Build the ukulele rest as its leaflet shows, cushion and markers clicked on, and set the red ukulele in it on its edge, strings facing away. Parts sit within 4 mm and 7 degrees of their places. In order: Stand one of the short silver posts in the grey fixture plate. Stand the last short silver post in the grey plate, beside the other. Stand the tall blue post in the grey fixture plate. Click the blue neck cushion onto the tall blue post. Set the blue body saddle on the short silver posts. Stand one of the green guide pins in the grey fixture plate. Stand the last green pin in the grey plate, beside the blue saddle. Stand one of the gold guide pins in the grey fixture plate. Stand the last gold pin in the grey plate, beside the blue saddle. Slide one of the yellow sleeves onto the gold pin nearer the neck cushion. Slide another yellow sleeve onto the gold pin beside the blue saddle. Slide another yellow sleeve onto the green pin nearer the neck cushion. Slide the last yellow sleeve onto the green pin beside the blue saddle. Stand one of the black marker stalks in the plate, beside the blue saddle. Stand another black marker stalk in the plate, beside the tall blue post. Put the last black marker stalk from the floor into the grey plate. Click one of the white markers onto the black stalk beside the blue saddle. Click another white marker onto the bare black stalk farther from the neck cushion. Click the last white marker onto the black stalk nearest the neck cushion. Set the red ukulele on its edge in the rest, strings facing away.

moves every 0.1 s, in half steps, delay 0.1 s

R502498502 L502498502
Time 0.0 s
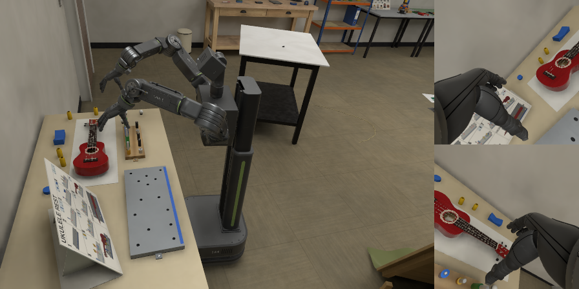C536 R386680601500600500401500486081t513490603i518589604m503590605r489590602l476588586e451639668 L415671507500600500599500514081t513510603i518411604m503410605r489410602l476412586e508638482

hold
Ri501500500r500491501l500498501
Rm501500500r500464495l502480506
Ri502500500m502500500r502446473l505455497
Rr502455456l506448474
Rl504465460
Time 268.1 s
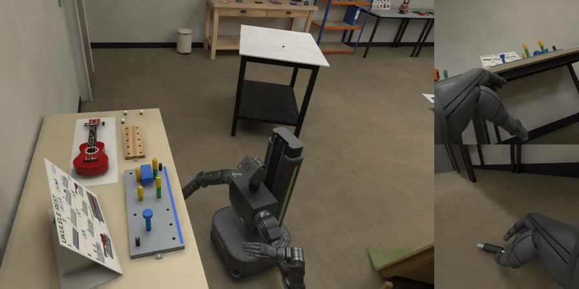C536 R473953604558571459443500418017t513519605i513560605m505536563r491534556l482533550e510874660 L564788460422553533562575525081t513510603i518411604m503410605r489410602l476412586e629855459

R517522487
R512512490
hold
hold
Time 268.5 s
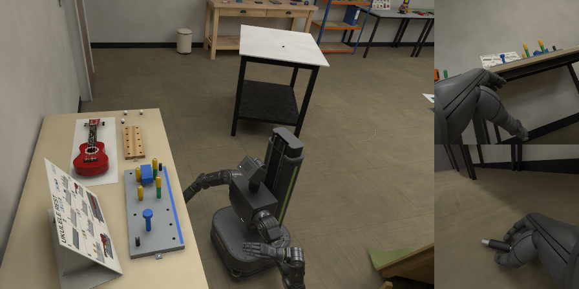C536 R476957602558571459442500418017t513519605i513560605m505536563r491534556l482533550e512876659 L564788460422553533562575525081t513510603i518411604m503410605r489410602l476412586e629855459

R500500502
hold
hold
Rt500504500i500498500
Rt500506500i500496500
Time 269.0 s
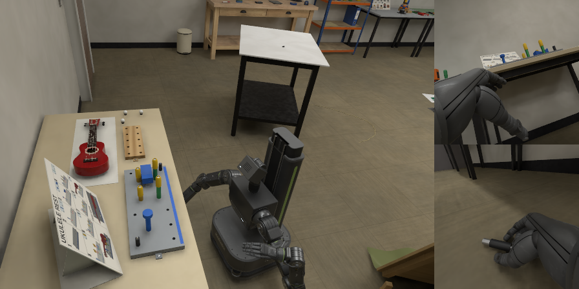C536 R477957602558571460442500418017t513519605i513560605m505536563r491534556l482533550e512876659 L564788460422553533562575525081t513510603i518411604m503410605r489410602l476412586e629855459

Rt500506500i500496500
Rt500505500i500496500
Rt499505500i500496500
Rt499505500i500496500
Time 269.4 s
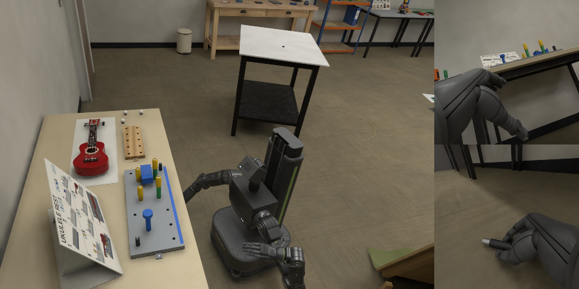C536 R477957602558571460442500418008t513525605i513555605m505536563r491534556l482533550e512876659 L564788460422553533562575525081t513510603i518411604m503410605r489410602l476412586e629855459

Rt499505500i500495500
Ri500499500
Rt500507497i501493498m500500499r500500499l500500499
Rt501514494i502487495m500500497r500500497l501500498
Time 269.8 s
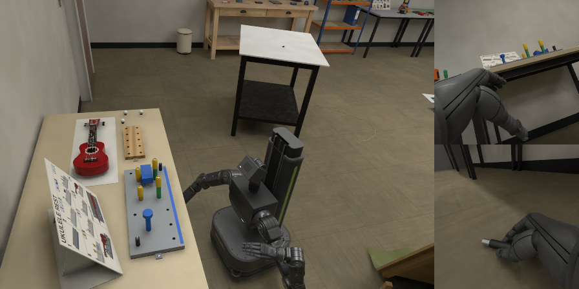C536 R477957602558571460442500418005t513528605i513554606m505536563r491534556l482533550e512876659 L564788460422553533562575525081t513510603i518411604m503410605r489410602l476412586e629855459

R500498498t501513495
R500482498t500508498i501493498m500500497l501500498
R500464500m500500497r500500498l501500498
R500448500r500500498
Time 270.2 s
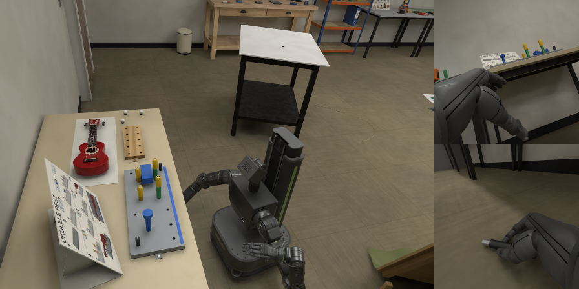C536 R477955602558571460442500418003t513529604i513552605m505537559r492534553l483533548e512876659 L564788460422553533562575525081t513510603i518411604m503410605r489410602l476412586e629855459

R500442500t501509497i501492497m500500497r500500498l500500498
R502448500t501511497i501490497r500500498l500500498
R502462500t502512496i502488496m500500497r500500498
R500478500t502514495i502486495r500500498l500500498
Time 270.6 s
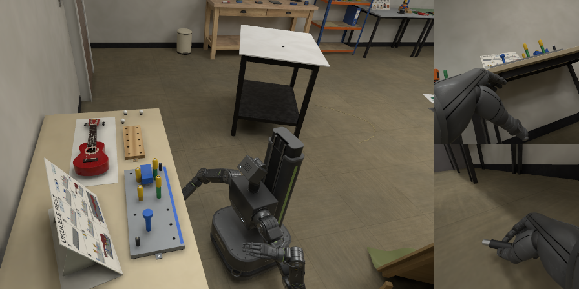C536 R477946602557571460442500418003t513529604i513553605m505537556r492534551l482533546e512869666 L564788460422553533562575525081t513510603i518411604m503410605r489410602l476412586e629855459

Rt502512496i502488496m500500498r500501498l500501498
Rt501507498i501492498m500501498
hold
Rr500501499l500501500
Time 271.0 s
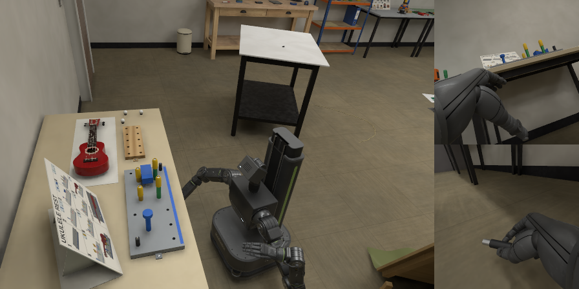C536 R477945602558571460442500418003t513529604i513553605m505537554r492535548l482534544e512868668 L564788460422553533562575525081t513510603i518411604m503410605r489410602l476412586e629855459

hold
R500496500 L500494500
R500490500e496486499 L500490500e500490500
R500482500e496478499 L502482500e500482500
R500474500e496470499 L502474502e500476502
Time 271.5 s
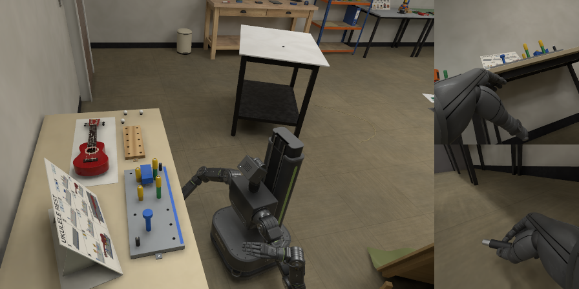C536 R477944602558571459442500418004t513529605i513553605m505538553r492536548l482534544e512867668 L563787460422553533562575525081t513510603i518411604m503410605r489410602l476412586e629854459

R500466500e500466500 L502466502e500468500
R500458500e500460500 L500458502e500460500
R502450500e500454500 L502452500e500452500
R502444500e500446502 L502444500e500446498
